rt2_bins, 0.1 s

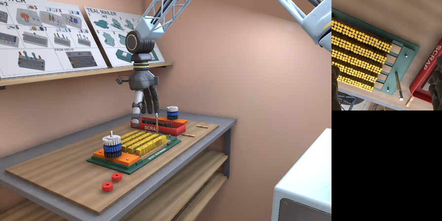R 778 -73 124, -1 0 -100, 50 -87 -1, 152, tips 0 -97 173, 30 95 175, 0 95 176, -30 95 175. Camera 67 575 376, 66 -72 -24, -74 -67 -2

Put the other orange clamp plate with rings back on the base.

0 134 110 130 129 128 99 0 128 128 128 128 128 128 128 128 128 128 128 128
